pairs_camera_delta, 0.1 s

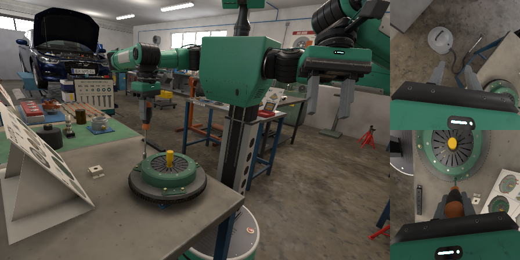R -179 -54 708, -9 94 32, -37 27 -89, 29. L 255 -39 370, -20 97 -16, -96 -16 22, 45. Base. Camera 445, 9 -94 -33

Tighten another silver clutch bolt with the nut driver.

R: position x=+0 y=-1 z=+3 rotation rx=+2.7 ry=-24.3 rz=-8.5 grip=-29 | L: position x=+0 y=+0 z=+0 | base forward=+0 left=+0 turn_left=+0.0
